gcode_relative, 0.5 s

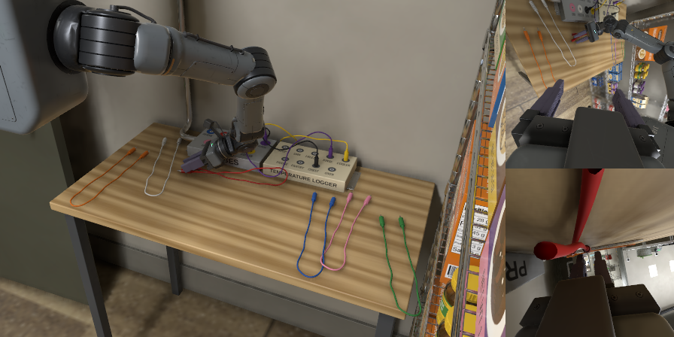R 451 -124 31, -24 83 -50, -96 -28 0, 20. L 350 145 372, 3 -73 -68, -32 -65 69, 94. Base. Camera -647 -811 844, 77 33 -54, 39 -92 0

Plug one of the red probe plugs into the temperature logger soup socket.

T1 G91 G1 X-0.8 Y0.1 Z-12.3 A0.0 B0.0 C0.0 S0.0
